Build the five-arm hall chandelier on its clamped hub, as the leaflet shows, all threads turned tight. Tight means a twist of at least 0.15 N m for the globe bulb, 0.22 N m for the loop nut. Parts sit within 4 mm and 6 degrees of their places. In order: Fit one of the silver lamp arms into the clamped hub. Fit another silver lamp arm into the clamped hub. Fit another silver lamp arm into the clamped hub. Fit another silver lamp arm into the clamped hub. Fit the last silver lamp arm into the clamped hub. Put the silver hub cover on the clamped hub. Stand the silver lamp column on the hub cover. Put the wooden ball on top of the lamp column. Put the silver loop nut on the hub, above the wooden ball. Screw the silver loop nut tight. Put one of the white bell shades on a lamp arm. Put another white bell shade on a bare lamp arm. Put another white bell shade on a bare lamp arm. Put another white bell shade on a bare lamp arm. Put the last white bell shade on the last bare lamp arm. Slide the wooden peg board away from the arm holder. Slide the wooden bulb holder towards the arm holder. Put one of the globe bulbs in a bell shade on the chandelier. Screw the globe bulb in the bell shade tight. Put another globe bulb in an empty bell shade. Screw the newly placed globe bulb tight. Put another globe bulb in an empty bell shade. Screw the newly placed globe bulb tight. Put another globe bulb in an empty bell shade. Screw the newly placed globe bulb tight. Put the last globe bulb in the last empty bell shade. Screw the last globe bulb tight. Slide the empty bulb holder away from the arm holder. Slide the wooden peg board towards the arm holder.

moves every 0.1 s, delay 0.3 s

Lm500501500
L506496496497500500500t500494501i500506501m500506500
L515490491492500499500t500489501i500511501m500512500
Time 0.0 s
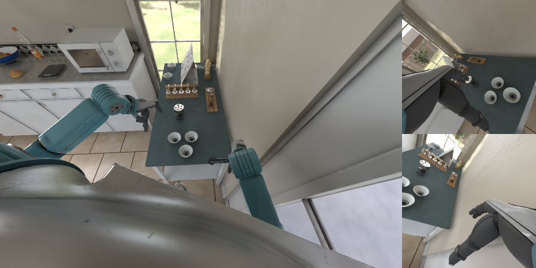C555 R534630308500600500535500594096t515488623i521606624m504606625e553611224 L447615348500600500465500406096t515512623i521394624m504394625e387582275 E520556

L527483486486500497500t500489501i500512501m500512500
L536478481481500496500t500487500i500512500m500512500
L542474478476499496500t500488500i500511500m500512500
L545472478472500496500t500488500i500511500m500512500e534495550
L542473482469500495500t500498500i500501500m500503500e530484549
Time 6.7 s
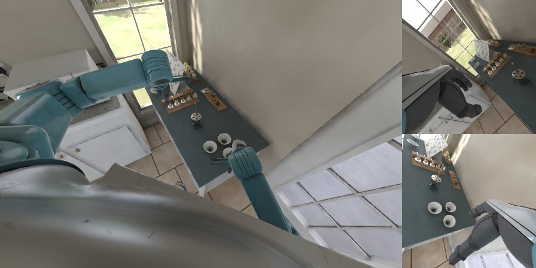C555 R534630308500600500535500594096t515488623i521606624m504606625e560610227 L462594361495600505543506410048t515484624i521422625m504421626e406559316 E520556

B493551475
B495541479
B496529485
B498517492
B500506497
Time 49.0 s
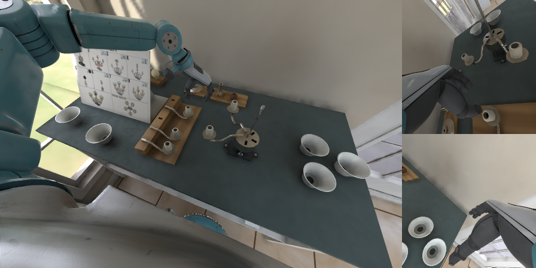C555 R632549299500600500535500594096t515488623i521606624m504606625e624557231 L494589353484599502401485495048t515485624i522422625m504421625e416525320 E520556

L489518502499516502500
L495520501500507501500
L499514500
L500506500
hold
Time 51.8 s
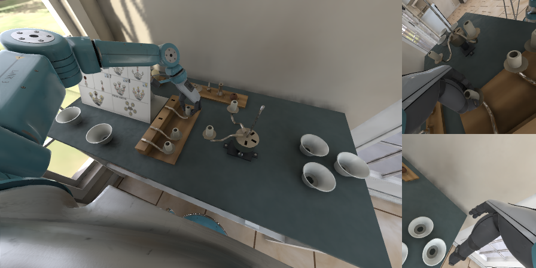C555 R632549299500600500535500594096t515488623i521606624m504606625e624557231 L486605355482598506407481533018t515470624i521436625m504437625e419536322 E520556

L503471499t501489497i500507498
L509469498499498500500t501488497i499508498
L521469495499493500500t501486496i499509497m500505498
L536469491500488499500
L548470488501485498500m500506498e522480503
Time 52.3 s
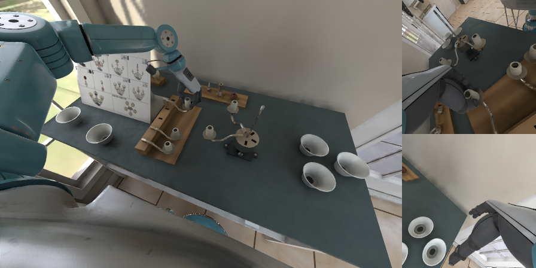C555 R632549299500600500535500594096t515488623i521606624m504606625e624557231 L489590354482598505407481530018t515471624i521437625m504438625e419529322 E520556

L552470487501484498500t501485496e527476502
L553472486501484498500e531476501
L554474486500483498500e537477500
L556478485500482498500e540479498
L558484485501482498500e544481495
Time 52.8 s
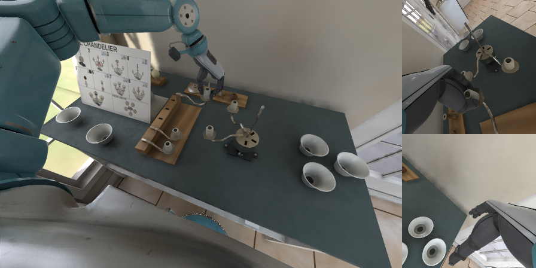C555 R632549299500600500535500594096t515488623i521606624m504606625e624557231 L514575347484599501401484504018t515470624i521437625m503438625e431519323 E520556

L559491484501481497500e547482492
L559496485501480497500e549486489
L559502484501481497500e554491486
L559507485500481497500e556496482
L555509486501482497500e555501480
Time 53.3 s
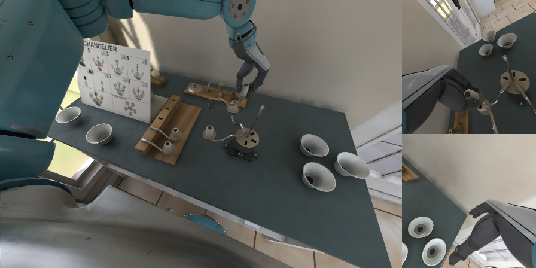C555 R632549299500600500535500594096t515488623i521606624m504606625e624557232 L542569340487599497404487473018t515470624i521437625m503438625e455509320 E520556

L548511487501484498500e547513484
L534514491501489498500e532521491
L516520496500494499500e514523500
L503518500e503517504
L499511501500500500500
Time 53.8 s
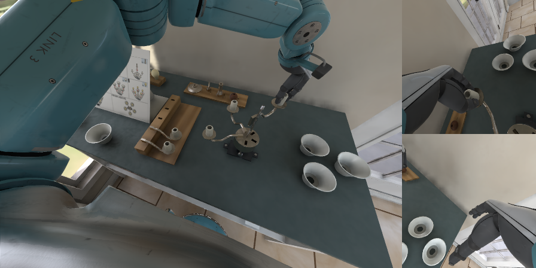C555 R632550299500600500535500594096t515488623i521606624m504606625e624558232 L569576333492600495416491446018t515470624i521437625m503438625e480513312 E520556

L500501501
hold
hold
Lt500485495
hold
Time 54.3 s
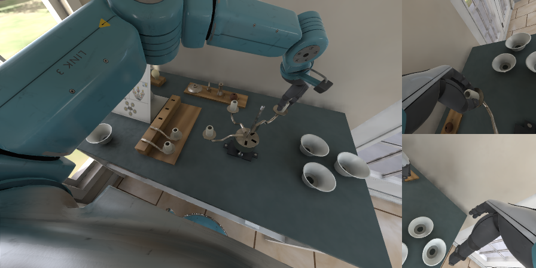C555 R632549299500600500535500594096t515488623i521606624m504606625e624557232 L570579332492600495416491446018t515470624i521437625m503438625e481517313 E520556

hold
L499504501
L499508502500500499500e498508504
L500509501e498510504
L500507500e499509503
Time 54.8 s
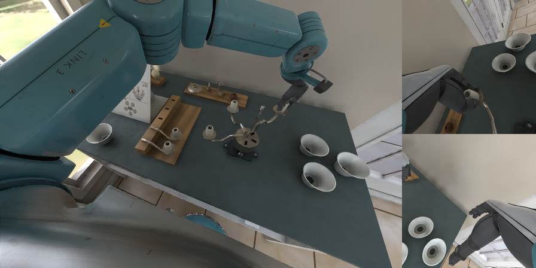C555 R632549299500600500535500594096t515488623i521606624m504606625e624557232 L569580333492600495416491446018t515470624i521437625m503438625e481517313 E520556

L500506500e499510503
L500507500e499511503
L500506500e500508502
L500506500e500508502
Le500505501
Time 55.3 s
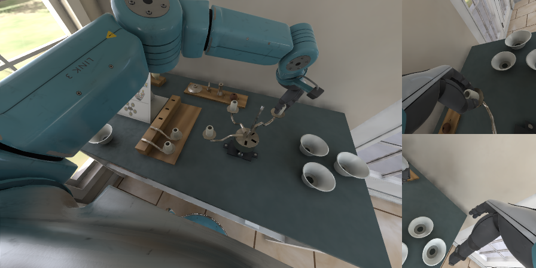C555 R632549299500600500535500594096t515488623i521606624m504606625e624557231 L569584333493600495416492446018t515470624i521437625m503438625e480523315 E520556

Lt501487496i500510497
hold
hold
hold
L500495500
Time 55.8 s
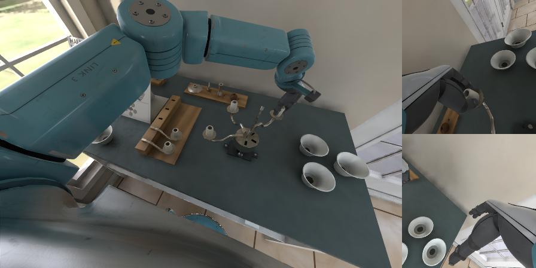C555 R632550299500600500535500594096t515488623i521606624m504606625e624557232 L569586333493600495416491446017t514469623i522437625m503437625e480525315 E520556

L500490500
L500488500e498499501
L500489500e498503502
L500493500
hold
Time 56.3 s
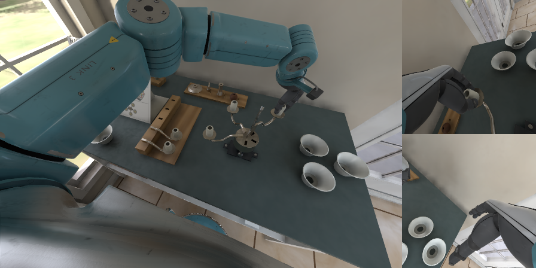C555 R632549299500600500535500594096t515488623i521606624m504606625e624557231 L569582333493600495416492446017t514469623i522437625m503438625e480524315 E520556

hold
hold
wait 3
L499501499502498499500
L498502498504496497500e494502504
L498502499504496497500
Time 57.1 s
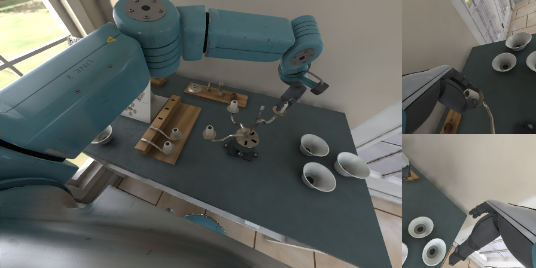C555 R632549299500600500535500594096t515488623i521606624m504606625e624557231 L569580333493600495416492446017t514469623i522437625m503438625e480524315 E520556

L499503499503497497500
L500503499
L500505500t502487497m501507497
L500506500
L500506500
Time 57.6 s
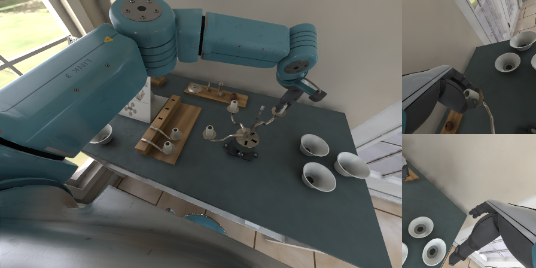C555 R632549299500600500535500594096t515488623i521606624m504606625e624557231 L569582332498600500419499441017t514469623i522437625m503438625e477525317 E520556

L500505500e500508501
L500505500e501509501
Le500507501
L500501500
hold
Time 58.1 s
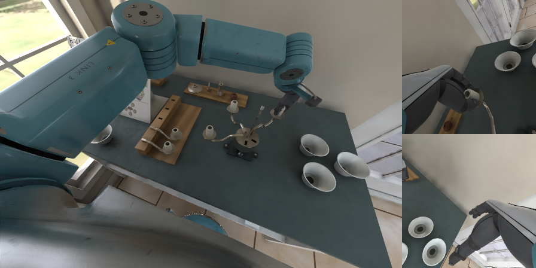C555 R632549299500600500535500594096t515488623i521606624m504606625e624557231 L569585332498600500419499441017t515470624i522437625m504438625e477528317 E520556

hold
hold
L500504500
L500508500
L500511500
L500511499
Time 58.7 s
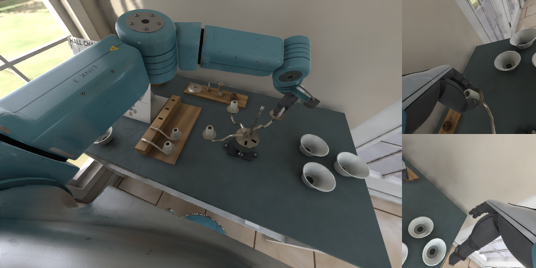C555 R632549299500600500535500594096t515488623i521606624m504606625e624557231 L569586333498600500419499441017t515470624i522437625m504438625e477529317 E520556

L499510499
L499508499
L499507499e499510501
L499507499e499512501
Le499508501
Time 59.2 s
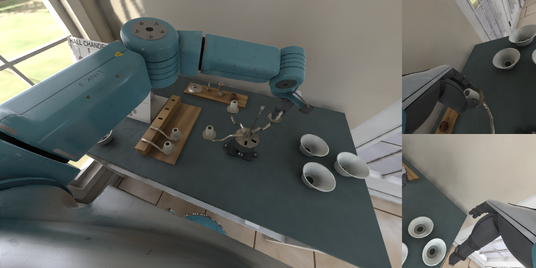C555 R632550299500600500535500594096t515488623i521606624m504606625e624557231 L569591333498600501419499441017t515469624i522436625m504437625e478532317 E520556

hold
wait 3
Lt501494499i499506499m500504499
Lt499500500i500501500m500501500
L499501499500501500500t500501500i500499500m500499500
Lt500502500i500499500m500499500
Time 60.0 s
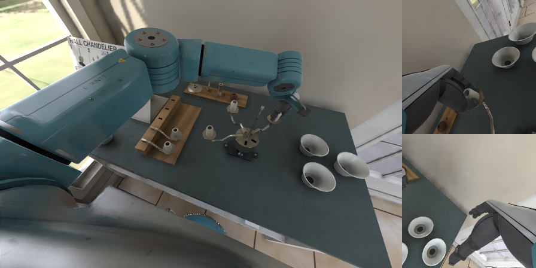C555 R632549299500600500535500594096t515488623i521606624m504606625e624557231 L569592333498600501419499441018t515469624i522435626m504437626e477535317 E520556

Lt500502500i500498499m500498499
Lt500503500i500498499m500498499
Lt500508500i499492499m500491499
Lt500508500i499491500m501490499
Lm501493500
Li499500500m500499500
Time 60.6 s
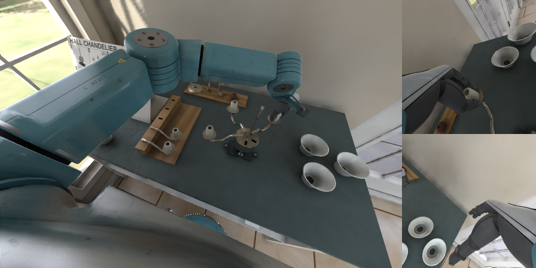C555 R632549299500600500535500594096t515488623i521606624m504606625e624557231 L569592332498600501419499442024t515472624i522432625m503433625e477535318 E520556

L500492500t500507500i500497500m500496500
L500481500m500496500
L499473500
L496471500
L480480499500505501500
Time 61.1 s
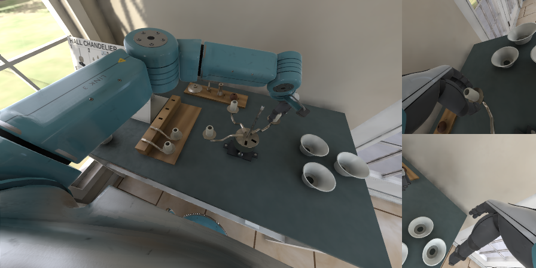C555 R632549299500600500535500594096t515488623i521606624m504606625e624557231 L569589332498600501419499442045t515483624i521423625m504423625e477534318 E520556

L459491497499512503500
L444500496499517504500e445496518
L439502495499518504500e440497514
L438503494498519504500e439500509
L438503494498519504500
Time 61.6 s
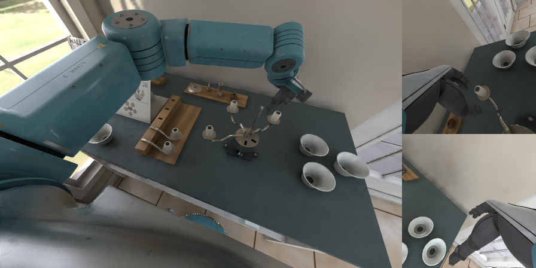C555 R632549299500600500535500594096t515488623i521606624m504606625e624557232 L557580332496600501413497451048t515485624i521422625m504421625e462529323 E520556

L437504494498519504500
L437504495498518504500
L437504494498518504500
L437504494498519504500
L437503494498519504500e450503483
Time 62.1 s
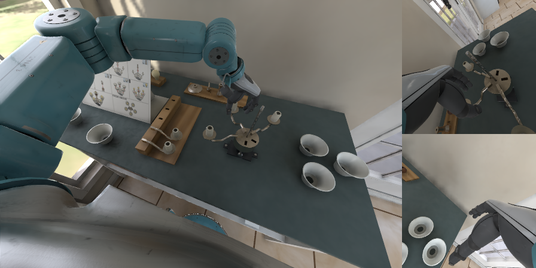C555 R632550299500600500535500594096t515488623i521606624m504606625e624557231 L525582329490599502402490483048t514485624i521422625m504421625e430531325 E520556

L438504494498519505500e452501480
L438505495498519505500
L440508495498519504500
L455520496499514503500
L475532497499507502500
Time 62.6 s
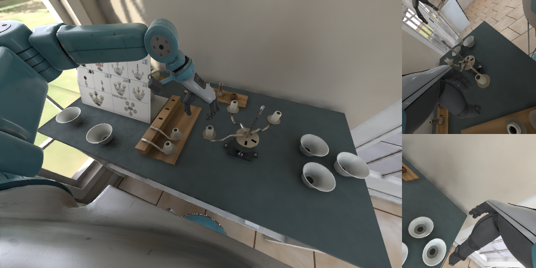C555 R632550299500600500535500594096t515488623i521606624m504606625e624557231 L489584326484599504403483520048t515485624i521422625m504421625e404533316 E520556

L490535499
L497528500
L499516500
hold
L500501500
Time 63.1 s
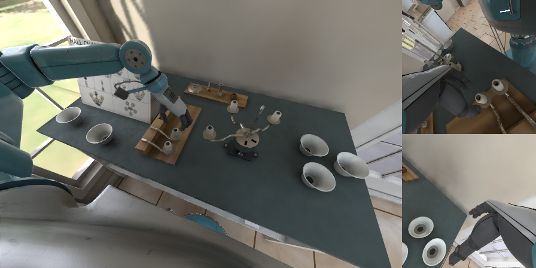C555 R632550299500600500535500594096t515488623i521606624m504606625e624557231 L476596325482598505407481532048t515485624i521422625m504421625e396539310 E520556

hold
hold
L500506500t501494500i500504500m500504500
L500511500500501500500i500505500
L500514500m500504500
L500513500t500496500i500504500m500504500
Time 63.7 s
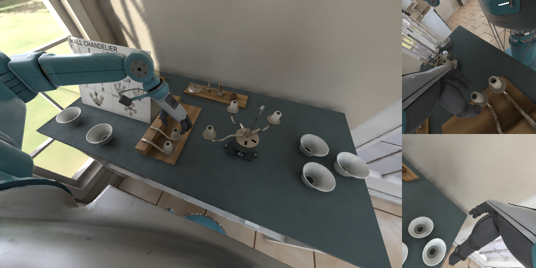C555 R632550299500600500535500594096t515488623i521606624m504606625e624557231 L476599325482598505407481532048t515485624i521422625m504421625e396540310 E520556

L500512500t500497500i500504500m500504500
L500511500t500497500i500504500m500504500e503500502
L500507500t500497500i500504500m500504500
Lt500497500i500504500m500504500
Lt500497500i500504500m500504500
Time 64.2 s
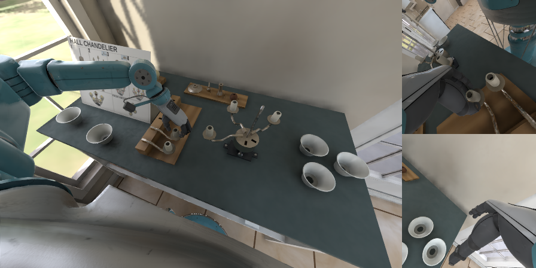C555 R632550299500600500535500594096t515488623i521606624m504606625e624557231 L475606325482598505408481533034t515478624i521429625m504428625e397542310 E520556

L500500500t500496500i500504500m500504500
Li500504500m500504500
Lt500496500i500504500m500504500
Lt500496500i500499500m500504500
Lt500496500m500501500
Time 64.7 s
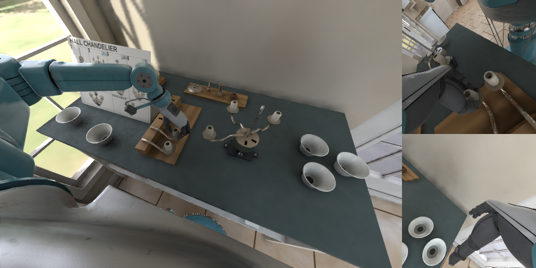C555 R632549299500600500535500594096t515488623i521606624m504606625e624557231 L475607325482598505408481533024t516473624i521434625m504434625e397542310 E520556

Lt500498499i499503499
Lt500492498i499507499m500502499
Lt500493498m500503499
L500495500t500491497i500507498m500504498
L500485500
L500476500t501490497i500507498m500504499
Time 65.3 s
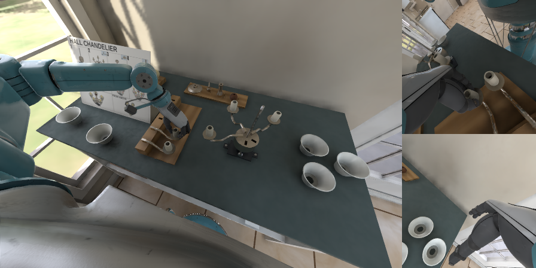C555 R632549299500600500535500594096t515488623i521606624m504606625e624557231 L475607325482598505408481533019t515470624i521436625m504436625e397542311 E520556

L500472500
L500470500500500501500t501488497i499507498m500504499
L501466500t501486497i499508498
L507462495500505500500t501485496i499509497m500505498
L516460487499514500500i500510497
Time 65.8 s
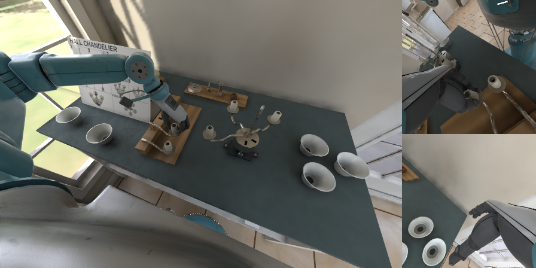C555 R632549299500600500535500594096t515488623i521606624m504606625e624557231 L475597325482598505408481533019t515470624i521437625m504437625e396538310 E520556

L526462479498523500500e529484519
L534466474498529499500e540485523
L538471471498532499500e547486523
L539474470497533499500e552487521
L540479470497534499500
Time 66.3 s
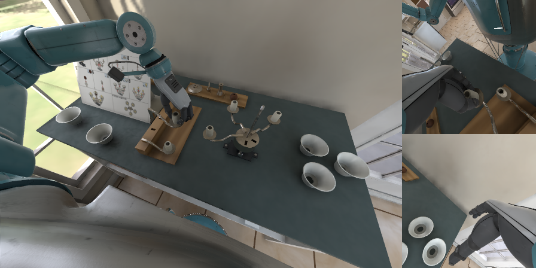C555 R632549299500600500535500594096t515488623i521606624m504606625e624557231 L483577318484598508418482554018t516470624i522437625m504437625e407531317 E520556

L540487470498534499500
L539494470498533498500
L538501470497533498500
L538507471497533499500e561505499
L539511471498533499500e563504493
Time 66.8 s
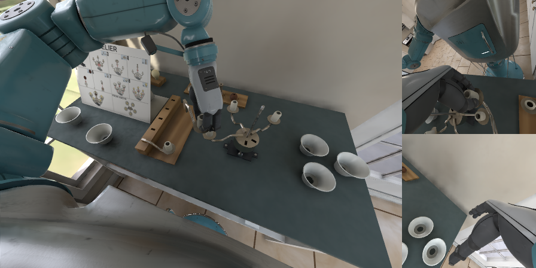C555 R632549299500600500535500594096t515488623i521606624m504606625e624557231 L507566301493599512470486594018t515470624i522437625m504437625e437527325 E520556

L537514472498532498500e558508489
L533517475498529498500e554510485
L524519482499521499500
L511522491500510499500
L502518498
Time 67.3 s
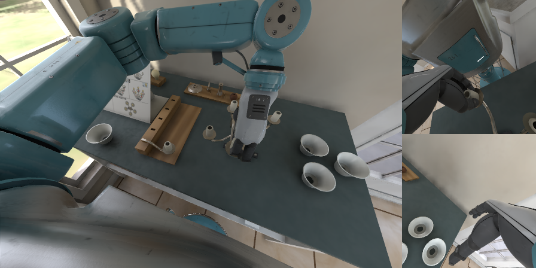C555 R632549299500600500535500594096t515488623i521606624m504606625e624557231 L526572286501600509528491596018t515470624i522437625m504437625e469531321 E520556

hold
L500501500
hold
L500500500
hold
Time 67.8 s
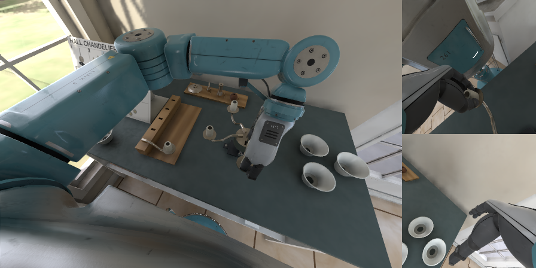C555 R632550299500600500535500594096t515488623i521606624m504606625e624557231 L529579284503600508536491593018t515470624i522437625m504437625e473535320 E520556

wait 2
L500504501499500500500
L499507502
L499508501499499501500
L500507500
L500506500
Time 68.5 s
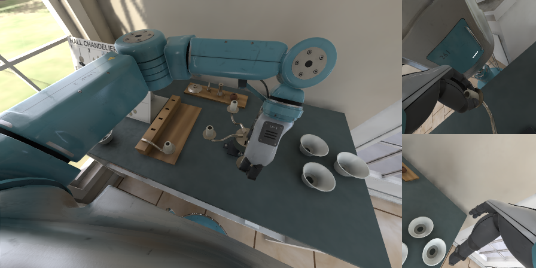C555 R632550299500600500535500594096t515488623i521606624m504606625e624557231 L529581284503600507536492593018t515470624i522437625m504437625e473536320 E520556

L500506500
L500506500
L500506500
hold
L500501500
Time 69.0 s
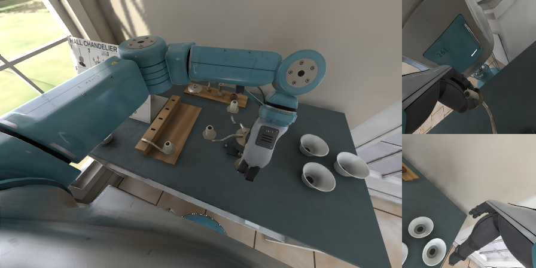C555 R632550299500600500535500594096t515488623i521606624m504606625e624557231 L529585284502600507535493593018t515470624i522437625m504437625e473539320 E520556

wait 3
L500504500
L500508500
L500510500e500502500
L500510501
L500508501
